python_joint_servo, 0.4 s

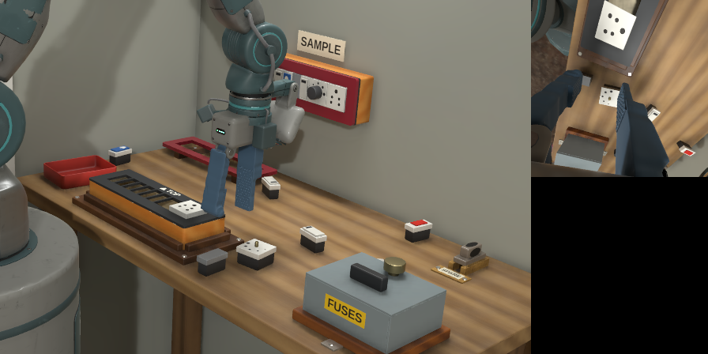R joints -12 21 126 1 34 73, 442 89 87, -1 0 -100, 88 48 -1, 57. Torso joints 139. Camera -10 -1122 581, 35 88 -33, 93 -35 7
arm.servo_j([-0.209, 0.371, 2.193, 0.011, 0.587, 1.271])
arm.gripper.move(0.057)
torso.move(0.139)

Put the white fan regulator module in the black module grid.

arm.servo_j([-0.137, 0.462, 2.122, -0.006, 0.560, 1.154])
